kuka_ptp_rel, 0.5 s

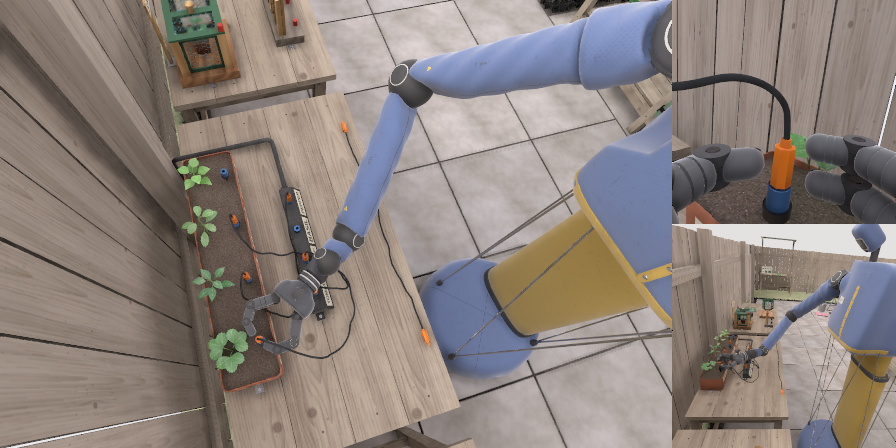R joints 32 42 -74 86 32 2 139, 905 -163 157, 88 47 0, 47 -88 6, 30, tips 0 -26 159, 15 25 160, -15 28 160. Torso joints 936. Base. Camera 813 -18 1170, -19 -33 -93, -92 39 5

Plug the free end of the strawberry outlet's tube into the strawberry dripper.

PTP_REL {A1 -1.88, A2 4.77, A3 -1.35, A4 7.05, A5 2.52, A6 -1.92, A7 -4.25}
GRIP(28.4)
SET_middle({middle_x 0.0, middle_y -1.3, middle_z 0.4})
